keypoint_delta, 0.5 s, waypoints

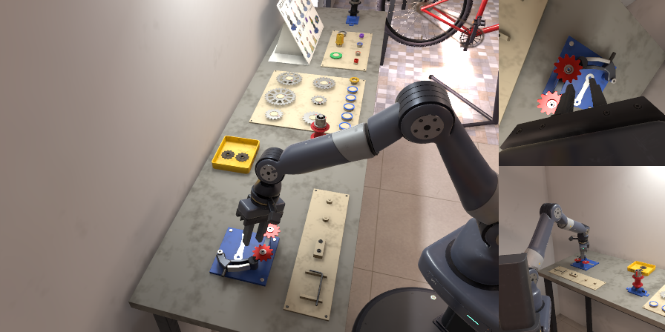R -29 848 652, -24 95 -19, -83 -31 -47, 30. Base. Camera 929, -3 67 74, 100 4 0

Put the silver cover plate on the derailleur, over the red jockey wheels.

R467500507483499547569519495 B500500500
